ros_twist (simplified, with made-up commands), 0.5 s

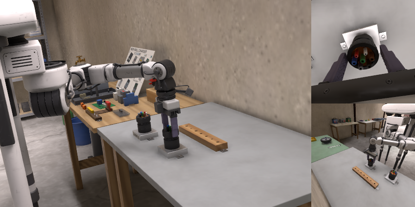R 635 72 945, 1 0 -100, 7 -100 0, 67. Base. Camera 212 -1230 1408, 27 93 -25, 95 -31 -11

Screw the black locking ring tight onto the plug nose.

twist: {linear: {x: 0.001, y: -0.001, z: 0.000}, angular: {x: -0.01, y: 0.01, z: 2.00}}
gripper: {position: 0.067}
cmd_vel: {linear: {x: 0.000, y: 0.000}, angular: {z: 0.000}}
